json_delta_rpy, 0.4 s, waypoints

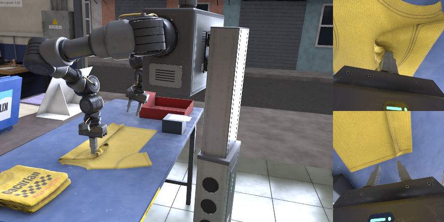R 427 -232 902, 27 5 -96, 95 15 28, 44. L 402 120 820, -1 0 -100, 99 16 -1, 0. Base. Camera -332 968 1331, 40 -87 -28, -90 -43 4

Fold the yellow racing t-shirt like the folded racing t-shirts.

{"right": {"position": {"x": -0.3, "y": -0.2, "z": 0.2}}, "left": {"position": {"x": -94.4, "y": -10.6, "z": 8.8}, "rotation": {"roll": 0.4, "pitch": -0.2, "yaw": 0.0}}}
